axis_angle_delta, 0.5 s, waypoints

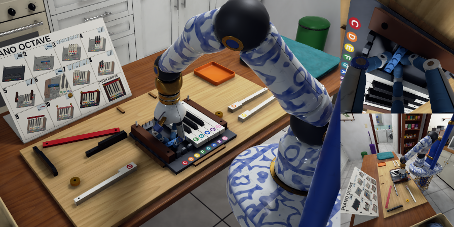R 403 154 47, 0 -2 -100, 100 -1 0, 16, tips 0 -19 147, 10 10 145, -12 9 145. Base. Camera -248 689 765, 62 -51 -59, -64 -76 -2

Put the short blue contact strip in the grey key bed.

position: 0.0 0.0 0.0; rotation: -0.60 0.72 0.35 0.2; gripper: 2.1; thumb: 0.0 -0.3 -0.1; index: 0.2 0.1 0.0; middle: -0.2 0.1 0.0
base: 0.0 0.0 0.0
